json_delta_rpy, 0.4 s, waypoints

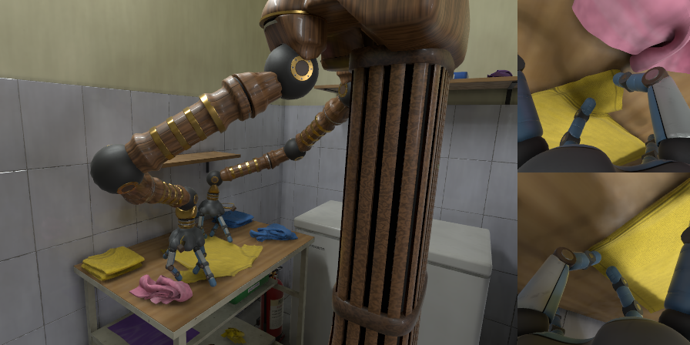R 734 -139 22, 5 10 -99, 5 99 10, 20, tips 0 -20 179, 146 0 158, 0 20 179, -146 0 157. L 514 192 29, -1 0 -100, 11 99 0, 48, tips 0 34 179, 146 0 158, 0 -34 179, -146 0 158. Base. Camera -284 890 592, 57 -81 -17, -82 -58 3

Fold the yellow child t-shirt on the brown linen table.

{"right": {"position": {"x": 0.3, "y": -0.6, "z": -0.2}, "thumb": {"thumb_x": 0.0, "thumb_y": 1.0, "thumb_z": -1.0}, "index": {"index_x": -0.1, "index_y": 0.0, "index_z": 0.1}, "middle": {"middle_x": 0.0, "middle_y": -0.3, "middle_z": 0.1}, "ring": {"ring_x": -0.1, "ring_y": 0.0, "ring_z": -0.1}}, "left": {"position": {"x": -1.6, "y": -1.2, "z": -8.0}, "rotation": {"roll": -0.1, "pitch": 0.1, "yaw": 1.8}, "thumb": {"thumb_x": 0.0, "thumb_y": 0.2, "thumb_z": 0.2}, "index": {"index_x": -0.2, "index_y": 0.0, "index_z": 0.0}, "middle": {"middle_x": 0.0, "middle_y": 0.4, "middle_z": 0.0}, "ring": {"ring_x": 0.0, "ring_y": -0.1, "ring_z": 0.0}}, "base": {"forward": 0.2, "left": 0.0, "turn_left": 0.0}}
